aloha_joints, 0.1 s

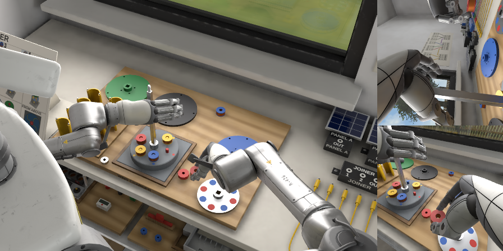R joints 67 33 -82 95 -119 30 -121, 508 123 141, -28 41 -87, 82 57 0, 14, tips 15 29 134, 17 69 135, 7 49 67, -11 46 60. L joints -15 34 -14 125 7 -15 -30, 544 321 182, 87 19 -46, -41 80 -44, 89, tips 10 3 133, 25 -102 135, 6 -102 136, -12 -99 130. Torso joints 826. Camera 39 -471 1086, 42 56 -72, 80 -60 0
[-0.270, 0.593, -0.241, 2.183, 0.125, -0.266, -0.518, 0.86, 0.010, 0.003, 0.133, 0.025, -0.102, 0.135, 0.006, -0.102, 0.136, -0.012, -0.099, 0.130, 1.171, 0.580, -1.438, 1.651, -2.082, 0.526, -2.111, 0.14, 0.015, 0.029, 0.134, 0.017, 0.069, 0.135, 0.007, 0.049, 0.067, -0.011, 0.046, 0.060, 0.826]

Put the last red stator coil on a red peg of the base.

[-0.277, 0.664, -0.203, 2.352, 0.170, -0.489, -0.435, 0.86, 0.010, 0.004, 0.133, 0.025, -0.102, 0.135, 0.006, -0.101, 0.136, -0.012, -0.103, 0.131, 1.172, 0.580, -1.438, 1.650, -2.081, 0.526, -2.112, 0.00, 0.011, 0.053, 0.126, 0.020, 0.047, 0.127, 0.007, 0.048, 0.068, -0.011, 0.046, 0.061, 0.826]
